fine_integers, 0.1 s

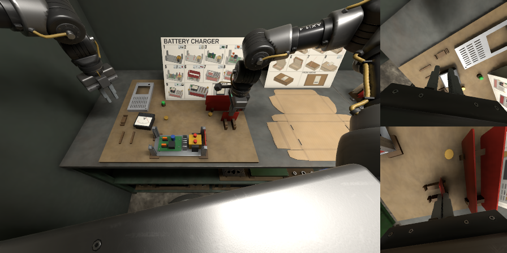R 481 -280 80, 0 0 -100, 98 -19 0, 1. L 589 230 166, 0 0 -100, 59 -81 0, 21. Base. Head -11 55. Camera 121 -14 544, 56 -11 -82, -19 -98 0
48063,-27964,7998,-24279,-19937,62,138,58930,22983,16590,-29860,-9717,34,2072,0,0,0,-1919,9600

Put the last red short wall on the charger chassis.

48080,-27970,9179,-24282,-19930,62,0,58911,22974,16596,-29859,-9715,33,2072,2,-1,-1,-1911,9597
